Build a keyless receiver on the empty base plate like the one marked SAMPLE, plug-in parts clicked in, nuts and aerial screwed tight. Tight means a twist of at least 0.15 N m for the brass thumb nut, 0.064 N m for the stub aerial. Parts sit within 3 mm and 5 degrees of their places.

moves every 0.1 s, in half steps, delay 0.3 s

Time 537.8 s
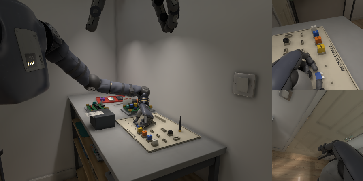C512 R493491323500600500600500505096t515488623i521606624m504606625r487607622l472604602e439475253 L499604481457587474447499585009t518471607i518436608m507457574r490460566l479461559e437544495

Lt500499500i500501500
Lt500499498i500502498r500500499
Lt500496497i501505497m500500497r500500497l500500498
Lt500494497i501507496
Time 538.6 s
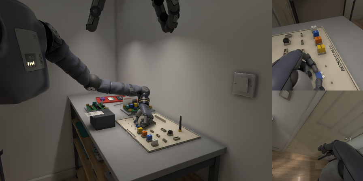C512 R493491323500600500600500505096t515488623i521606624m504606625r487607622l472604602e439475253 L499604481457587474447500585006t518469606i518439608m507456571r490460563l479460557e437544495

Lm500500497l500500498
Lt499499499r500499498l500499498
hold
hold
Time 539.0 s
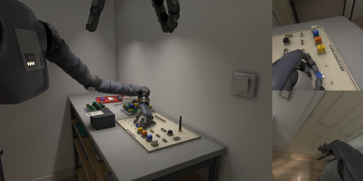C512 R493491323500600500600500505096t515488623i521606624m504606625r487607622l472604602e439475253 L499604481457587474447499585006t518469606i518439608m507456567r490460560l479460554e437544495

Lt500499499m500499499r500499499
hold
hold
hold
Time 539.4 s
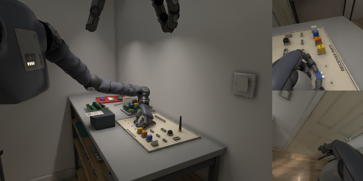C512 R493491323500600500600500505096t515488623i521606624m504606625r487607622l472604602e439475253 L499604481457587474447499585006t518469606i518439607m507456566r490459559l479459553e437544495

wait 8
L500482500
L502464497501500496500
L509460484508500486500
L516464472514502475500
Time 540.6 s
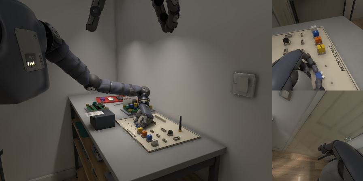C512 R493491323500600500600500505096t515488623i521606624m504606625r487607622l472604602e439475253 L499603481457586474447499585007t518469606i518439607m507455565r490458558l479459553e437544495

L519472464517502470500
L521480463519502469500
L521486463517502468500
L521490463517502468500
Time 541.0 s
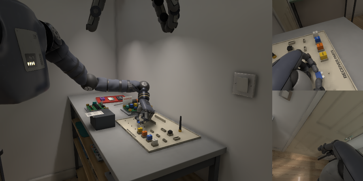C512 R493491323500600500600500505096t515488623i521606624m504606625r487607622l472604602e439475253 L502596478466592480448500585007t518469606i518439607m507455565r490458558l479459553e432544498

L521494463517502468500
L521494463517502468500
L521494463517502468500
L521498463517502468500
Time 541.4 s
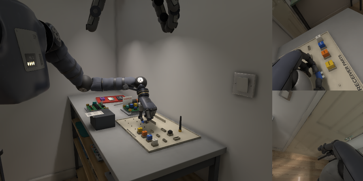C512 R493491323500600500600500505096t515488623i521606624m504606625r487607622l472604602e439475253 L508593469492600496450500586007t518469606i518439607m507455565r490458558l479459553e424547498

L521500463517502468500
L519500464517502468500
L519500464517502468500
L522500464518502466500
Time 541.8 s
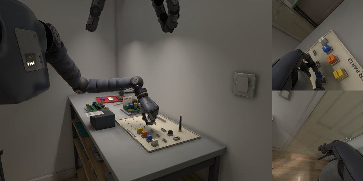C512 R493491323500600500600500505096t515488623i521606624m504606625r487607622l472604602e439475253 L514592462517598509451500587007t518469606i518439607m507455565r490458558l479459553e420550496

L521504463518502466500
L521504463517502468500
L521506466517502468500
L522506464515502466500
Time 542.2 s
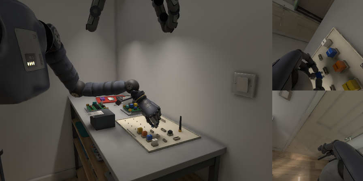C512 R493491323500600500600500505096t515488623i521606624m504606625r487607622l472604602e439475253 L520592454541589522452500588007t518469606i518439607m507455565r490458558l479459553e417554492

L521510466515502466500t501498499i500504499
L521512466517502468500i500503499
L520518467516502469500i500504499
L518520473513502472500t500499499
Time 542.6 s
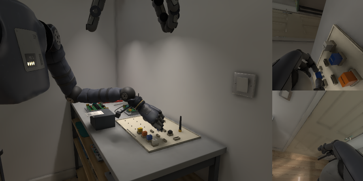C512 R493491323500600500600500505096t515488623i521606624m504606625r487607622l472604602e439475253 L526592447561573531454501589007t518469606i518439607m507455565r490458558l479459553e414561483

L509514484509502484500
Lt499499499
hold
hold
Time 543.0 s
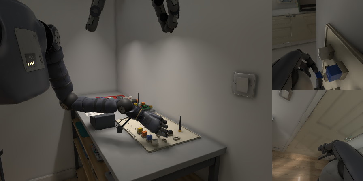C512 R493491323500600500600500505096t515488623i521606624m504606625r487607622l472604602e439475253 L530595440575554537455500589007t519469606i518439608m507455565r490458558l479459553e411566473

hold
L500508500498500499500
L498514499
L498514499
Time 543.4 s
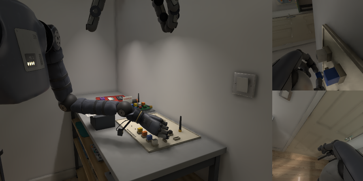C512 R493491323500600500600500505096t515488623i521606624m504606625r487607622l472604602e439475253 L530595440576554538456500590007t519469606i518439608m507455565r490458558l479459553e411566473

L500510500
L500508500
L500506500i501503498
Lt500499500i500501500
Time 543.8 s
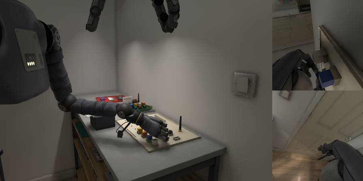C512 R493491323500600500600500505096t515488623i521606624m504606625r487607622l472604602e439475253 L530598440576553537456501590007t519469606i518439608m507455565r490458558l479459553e410566473

Lt501501500i500499500
Lt501503500i500498500
Lt500504501i499496500
Lt499505500i499493500m500501504r500500502l500501502
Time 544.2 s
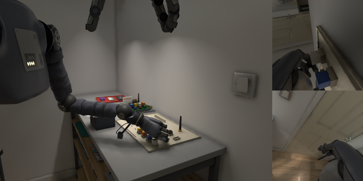C512 R493491323500600500600500505096t515488623i521606624m504606625r487607622l472604602e439475253 L530599440576553537456501590007t518469607i518439608m507455565r490458558l479459553e410566473

Lm500500506
Lt499502499m500500506r500503504l501502503
Lm500500505r500502504l501502503
Lt499500500
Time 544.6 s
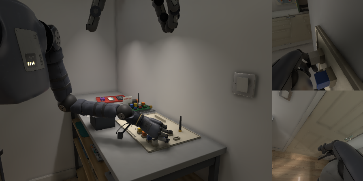C512 R493491323500600500600500505096t515488623i521606624m504606625r487607622l472604602e439475253 L530599440576553537456501590014t518474607i517434608m507456567r490459559l479460554e410566473

Lr500500502l500500502
Lm500500501r500500502
hold
L500496500r500499501l500499501
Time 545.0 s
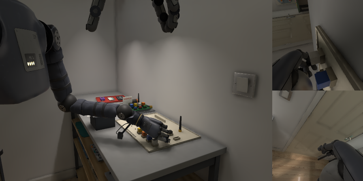C512 R493491323500600500600500505096t515488623i521606624m504606625r487607622l472604602e439475253 L530599440576553537456501590016t517475606i517431608m507456573r490461564l479462558e411566473

L500482500r500499501
L500466500499498502500
L500460500497488508500l500500501
L501462498493478512500e504518445
L502472497491472516500
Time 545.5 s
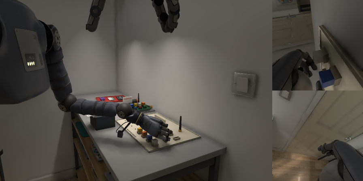C512 R493491323500600500600500505096t515488623i521606624m504606625r487607622l472604602e439475253 L530596440576554537455501590016t517475606i517431608m507456574r491460566l479461559e411566473

L502482497490470517500
L502486497488468516500e523510450
L504488498486468515500e531502476
L503492500486468515500e534496491
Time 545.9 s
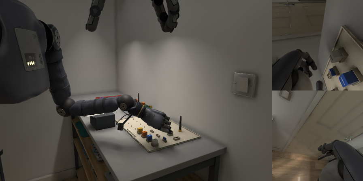C512 R493491323500600500600500505096t515488623i521606624m504606625r487607622l472604602e439475253 L530589440561564547439500579016t517475606i517431608m507456574r491460566l479461560e413570460

L503492500485468514500e537494498
L504492498483468512500e539492502
L503492500483468512500e538490506
L503494500483468512500e538488509
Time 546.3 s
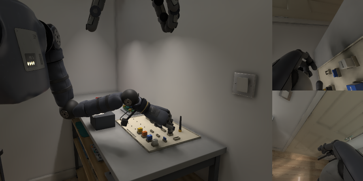C512 R493491323500600500600500505096t515488623i521606624m504606625r487607622l472604602e439475253 L530588440541576551421501561016t517475606i517431608m507456574r491460566l479461560e420569457

L502496501483468510500e536486512
L502496501481470508500e535486514
L502494501480470507500e529490505
L503494502480468507500e526490502
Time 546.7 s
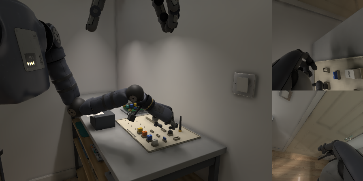C512 R493491323500600500600500505096t515488623i521606624m504606625r487607622l472604602e439475253 L530587440522585548408500540016t517475606i517431608m507456574r491460566l479461560e428567459

L502496501481468506500e521492496
L502496501480468503500e516496492
L502498501480468503500e514494498
L500498503480470503500e515492504
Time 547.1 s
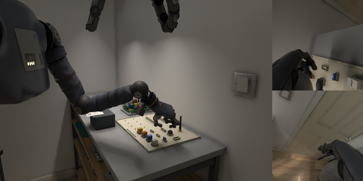C512 R493491323500600500600500505096t515488623i521606624m504606625r487607622l472604602e439475253 L530586440507592538401500517016t517475606i517431608m507456574r491460566l479461560e434565460

L499498504480470500500e511494508
L499498504478468499500
L500498503480468497500e504498498
L499500502481468496500e504496508
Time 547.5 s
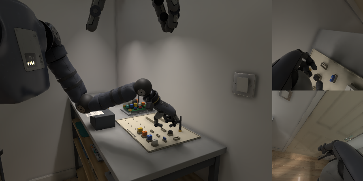C512 R493491323500600500600500505096t515488623i521606624m504606625r487607622l472604602e439475253 L529586440498597524400500493016t517475606i517431608m507456574r491460566l479461560e437563460

L498500503481468496500
L498502503481470496500e493504492
L499502502482472494500e496500505
L499502502491482496500
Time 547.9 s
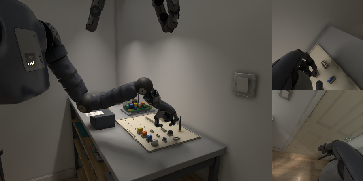C512 R493491323500600500600500505096t515488623i521606624m504606625r487607622l472604602e439475253 L529586440497599510404500471016t517475606i517431608m507456574r491460566l479461560e437563460

hold
L500500500500500500500
hold
Le503496510
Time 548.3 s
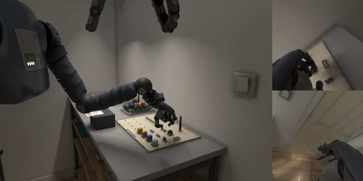C512 R493491323500600500600500505096t515488623i521606624m504606625r487607622l472604602e439475253 L529586440500600500410500456016t517475606i517431608m507456574r491460566l479461560e436564460

Le510486533
Le518474556
L500500500e525466564
Le526462562
Le527458558
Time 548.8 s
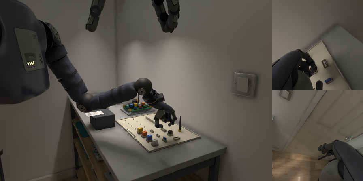C512 R493491323500600500600500505096t515488623i521606624m504606625r487607622l472604602e439475253 L529586440500600500410500456016t517475606i517431608m507456574r491460566l479461560e437562463

Le526454552
Le527452548
L499500502e522464534
Le509484514
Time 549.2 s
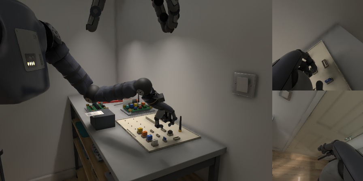C512 R493491323500600500600500505096t515488623i521606624m504606625r487607622l472604602e439475253 L529586440500600500410500456016t517475606i517431608m507456574r491460566l479461560e443554477

hold
hold
hold
hold
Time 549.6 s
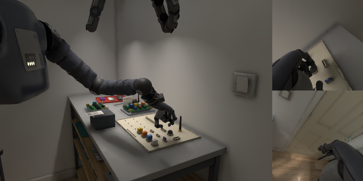C512 R493491323500600500600500505096t515488623i521606624m504606625r487607622l472604602e439475253 L529586440500600500410500456016t517475606i517431608m507456574r491460566l479461560e447547484

Lt501503506i499495507
Lt501514515i498482515
Lt500527517i498470515
Lt500532510i500471507
Lt498523502
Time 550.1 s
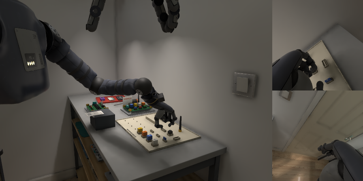C512 R493491323500600500600500505096t515488623i521606624m504606625r487607622l472604602e439475253 L529586440500600500410500456024t518479614i516424617m507456574r491460566l479461560e447547484

Lt498512499i501493499
Lt498504499
hold
Le496506495
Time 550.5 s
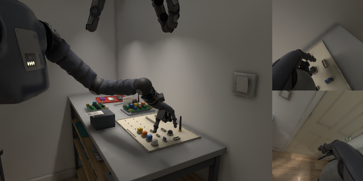C512 R493491323500600500600500505096t515488623i521606624m504606625r487607622l472604602e439475253 L529586440500600500410500456070t516511623i515395624m507456574r491460566l479461560e447547484

Le486526479
Le476544459
L498500499e471548448
Le471546443
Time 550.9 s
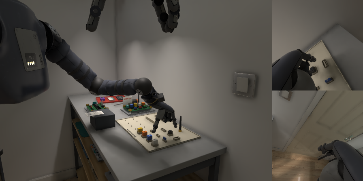C512 R493491323500600500600500505096t515488623i521606624m504606625r487607622l472604602e439475253 L529586440500600500410500456072t515513623i516396624m507456574r491460566l479461560e447547483

L500500500e473542437
Le473538432
Le476534429
Le477530425
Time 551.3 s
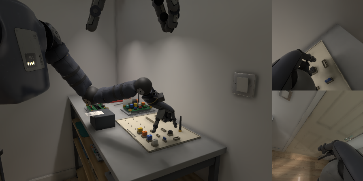C512 R493491323500600500600500505096t515488623i521606624m504606625r487607622l472604602e439475253 L529586440500600499410499456071t515512623i516396624m507456574r491460566l479461560e440559469

Le483518442
hold
hold
L500500503
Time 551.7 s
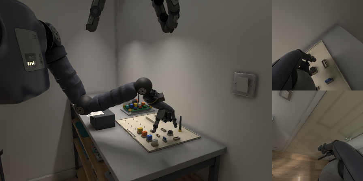C512 R493491323500600500600500505096t515488623i521606624m504606625r487607622l472604602e439475253 L529586440500600499410499456071t515512623i516396624m507456574r491460566l479461560e435565454

hold
hold
L500500500500498500500t500490501i500506501
Lt500484501i500512501e503498510
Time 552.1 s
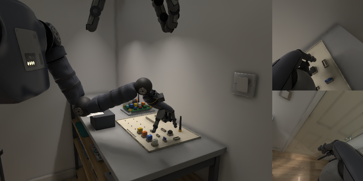C512 R493491323500600500600500505096t515488623i521606624m504606625r487607622l472604602e439475253 L529586440500600500410500456071t515512623i516396624m507456574r491460566l479461560e435565454

L500500500500498500500t500485501i500512501e505496516
L499500502500496500500t500488500e505496516
Lt499486500i499508499e505494516
L500500500500498500500t499486500i499510499
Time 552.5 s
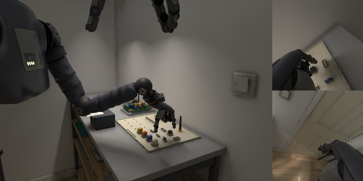C512 R493491323500600500600500505096t515488623i521606624m504606625r487607622l472604602e439475253 L529586440500600500411500455051t515498624i516408626m507456574r491460566l479461560e436565456

L500502500500496500500t500488500i500510500e505494514
Lt500490500i500512500e507494518
L502500501500498500500t500492500i500512500
L500500500498498499500t500492500i500512500
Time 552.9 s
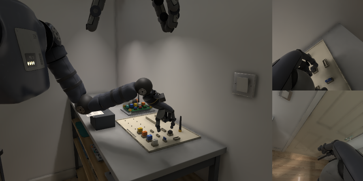C512 R493491323500600500600500505096t515488623i521606624m504606625r487607622l472604602e439475253 L529586440500600500412500452030t515483624i515419625m507456574r491460566l479461560e436564459

L500500500500496500500t500491500i500512500
Lt501498499i501504499l500500499
L500500500500498500500t500499500i500503500l501500500
L499502502500496500500t500499499i500503499
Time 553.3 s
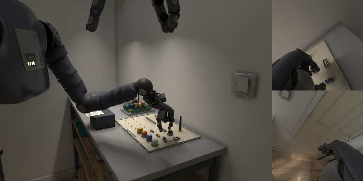C512 R493491323500600500600500505096t515488623i521606624m504606625r487607622l472604602e439475253 L529587440500600500413500451013t515473625i515433626m507456574r491460566l479461560e437563460

Lt501493498i501509498m500500499r500500499l500500499
Lt500499500i500501500m499500500r499500500l499500500
L500502500t500497500i500502500r500500499l500500499
L500504500500498500500t499502501i499497501r500500501l500500501
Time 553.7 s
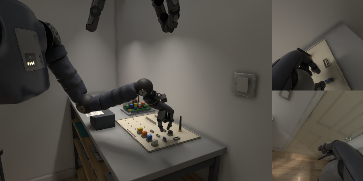C512 R493491323500600500600500505096t515488623i521606624m504606625r487607622l472604602e439475253 L529587440500600500414500449007t515469623i516439624m507456574r491460566l479461559e437563459

L500504500t500499500i500501500l501500500
L500504500t501494498i501507498m500500498r500500498l500499499
L500504500t500499500i500501500m500500501r499500500l500499500
L500504500t500495499i500504499m500500499r500500499l500500499
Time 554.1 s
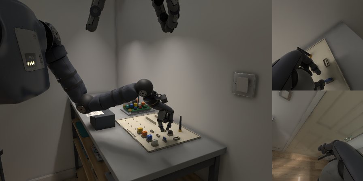C512 R493491323500600500600500505096t515488623i521606624m504606625r487607622l472604602e439475253 L529587440500600500415500448006t515469624i516439625m506456574r490460566l479461559e437564459

L500504500t500492498i501507498m500500497r500500497l500500497
L500504500500498500500t499503501i499496501m500500501r500500501l500501501
Li499493502m500500502l500500502
L499502502t500507502m500500502r500500502l500500502
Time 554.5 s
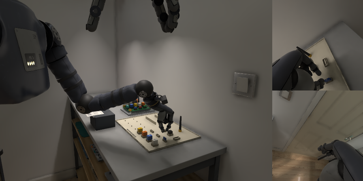C512 R493491323500600500600500505096t515488623i521606624m504606625r487607622l472604602e439475253 L529588440500600500415500448000t515463622i517445623m506456572r490460564l479461558e437564459

L499504502m500500501r500500501
L500504500
L500504500500498500500
L500504500
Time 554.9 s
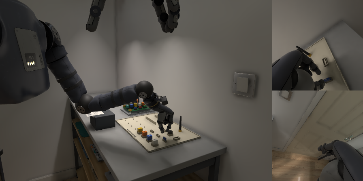C512 R493491323500600500600500505096t515488623i521606624m504606625r487607622l472604602e439475253 L529589440500600500415500447005t515468624i516439625m506456574r490460566l478461559e437564458

hold
hold
hold
L500518500
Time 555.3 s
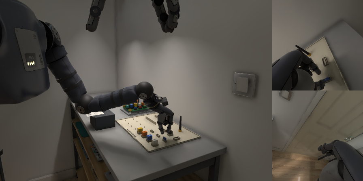C512 R493491323500600500600500505096t515488623i521606624m504606625r487607622l472604602e439475253 L529590440500600500416500446006t515468624i516439625m506456575r490460566l478461559e436564458

L500536500
L498534499
L498522499
L500510500
hold
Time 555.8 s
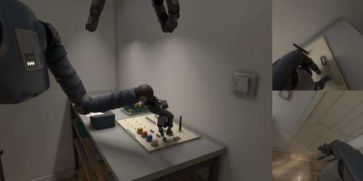C512 R493491323500600500600500505096t515488623i521606624m504606625r487607622l472604602e439475253 L529595440500600500416500446006t515468624i516439625m506456575r490460566l478461559e435565458

hold
Lt500496500i500504500
Lt500495500
Li501505500
Lt500496500i501505500
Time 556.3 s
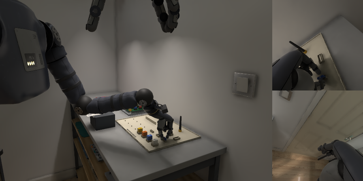C512 R493491323500600500600500505096t515488623i521606624m504606625r487607622l472604602e439475253 L529597440500600500416500446006t515468624i516439625m506456575r490460566l478461559e435565458

Lt500496500i501505500
Li500505500
Lt500498499i500503499m500500499
Lt500493497i501508496m500500497r500499498l501500499
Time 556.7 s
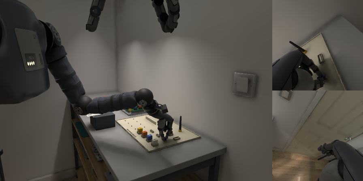C512 R493491323500600500600500505096t515488623i521606624m504606625r487607622l472604602e439475253 L529597440500600500416500446000t515463624i516444626m506456575r490460566l478461559e435565458

Lt501488495i502512494r500500497l501500497
Lt501487495m500500497r500500497
Lt501488496i502511496m500500497r500500497l501500497
Lm500500497r500500497
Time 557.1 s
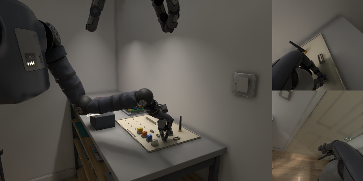C512 R493491323500600500600500505096t515488623i521606624m504606625r487607622l472604602e439475253 L529597440500600500416500446000t515462624i516447625m506456573r490460565l479461559e435565458

Lm500500497r500500497l501499498
Lm500500497r500500497l500500498
hold
L500496500i502512495m500500497r500499497l500500498
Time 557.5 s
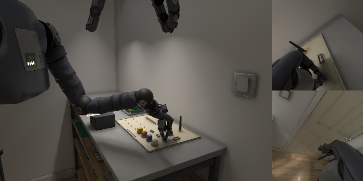C512 R493491323500600500600500505096t515488623i521606624m504606625r487607622l472604602e439475253 L529597440500600500416500446000t515461624i517446625m506456569r490460561l479461555e435565458

L499480502
L494462505m500500497l500499498
L476448525
L458442546t502489496i502511496m500499498r499499499l500499499
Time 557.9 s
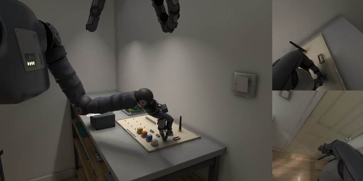C512 R493491323500600500600500505096t515488623i521606624m504606625r487607622l472604602e439475253 L529595440500600500416500446000t515462624i517447625m506456565r490459558l479460553e435565458

L443450562501500498500e459500557
L434462571e446498565
L430472572r500498499l500499499
L430478572500500500500
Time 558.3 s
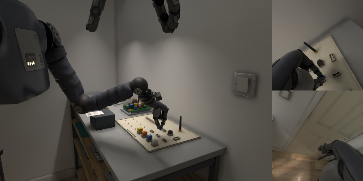C512 R493491322500600500600500505096t515488623i521606624m504606625r487607622l472604602e439475253 L521584449501600500416501446000t515461624i517446625m506455563r490458557l478459551e430565466

L430482575
L429484574501500498500
L429486574
L429490577
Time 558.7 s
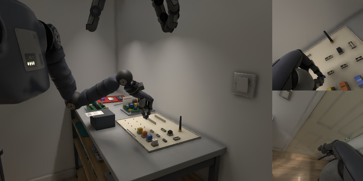C512 R493491323500600500600500505096t515488623i521606624m504606625r487607622l472604602e439475253 L505578465502600500416502446000t515461624i517446625m506455563r490457556l478458550e414563478

L429492577501502498500
L429492574
L429494574503500500500
L428496576
